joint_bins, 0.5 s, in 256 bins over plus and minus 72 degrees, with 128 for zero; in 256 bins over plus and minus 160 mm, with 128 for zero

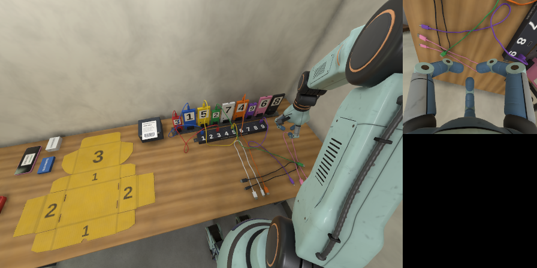R joints 35 23 108 -3 44 -16, 351 -292 944, -8 -9 -99, 96 -29 -5, 27, tips 0 -21 133, 18 11 133, -18 11 133. Torso joints 270. Base. Camera 43 192 1509, 56 -14 -82, -24 -97 0

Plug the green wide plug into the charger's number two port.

149 137 139 123 107 186 48 128 128 128 128 128 128 128 128 128 128 128 128 128
